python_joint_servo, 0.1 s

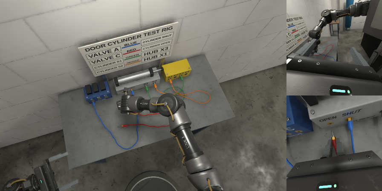R joints 86 24 -120 72 -48 -23 -20, 696 -298 913, 47 -18 -86, -36 -93 0, 13. L joints 64 42 -51 101 -49 46 -136, 488 94 1242, -27 -96 -10, -91 28 -30, 110. Torso joints 842. Base. Camera 309 -160 2052, 28 -20 -94, -62 -79 -1
right.servo_j([1.502, 0.422, -2.103, 1.259, -0.843, -0.397, -0.345])
right.gripper.move(0.013)
left.servo_j([1.109, 0.740, -0.883, 1.759, -0.862, 0.798, -2.382])
left.gripper.move(0.110)
torso.move(0.842)
base.move(0.000, 0.000, 0.000)

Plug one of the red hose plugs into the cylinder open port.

right.servo_j([1.495, 0.411, -2.099, 1.220, -0.841, -0.373, -0.356])
right.gripper.move(0.000)
left.servo_j([1.110, 0.739, -0.884, 1.757, -0.862, 0.798, -2.383])
